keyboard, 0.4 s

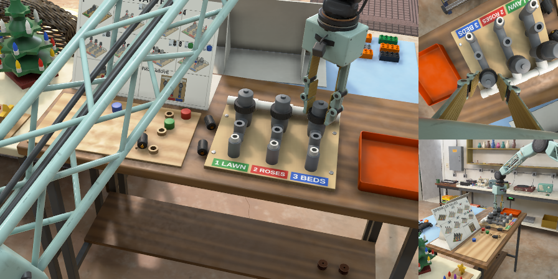R 301 768 1067, 0 100 0, -70 0 72, 54. Base. Camera 1662, 2 63 77, 100 -3 0

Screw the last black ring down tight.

> e24 x6
